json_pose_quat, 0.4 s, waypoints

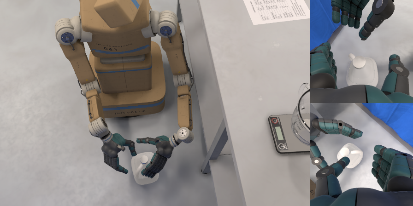R 666 -18 338, 39 41 -82, 71 -70 -1, 75, tips 0 -52 180, 43 49 184, 14 49 184, -14 49 184, -43 49 184. L 636 77 275, 20 -86 -48, -98 -18 -9, 156, tips 0 104 176, 43 -101 179, 14 -101 179, -14 -101 179, -43 -101 179. Camera 1162 98 1852, -48 4 -88, 9 100 -1
{"right": {"position": [0.666, -0.018, 0.338], "rotation": [0.120, -0.881, -0.367, -0.274], "gripper": 0.075, "thumb": [0.000, -0.052, 0.180], "index": [0.043, 0.049, 0.184], "middle": [0.014, 0.049, 0.184], "ring": [-0.014, 0.049, 0.184], "little": [-0.043, 0.049, 0.184]}, "left": {"position": [0.636, 0.077, 0.275], "rotation": [0.296, 0.645, -0.567, 0.418], "gripper": 0.156, "thumb": [0.000, 0.104, 0.176], "index": [0.043, -0.101, 0.179], "middle": [0.014, -0.101, 0.179], "ring": [-0.014, -0.101, 0.179], "little": [-0.043, -0.101, 0.179]}}

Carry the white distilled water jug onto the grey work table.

{"right": {"position": [0.667, -0.017, 0.315], "rotation": [0.120, -0.879, -0.367, -0.279], "gripper": 0.076, "thumb": [0.000, -0.052, 0.181]}, "left": {"position": [0.638, 0.076, 0.251], "rotation": [0.297, 0.645, -0.566, 0.419]}}
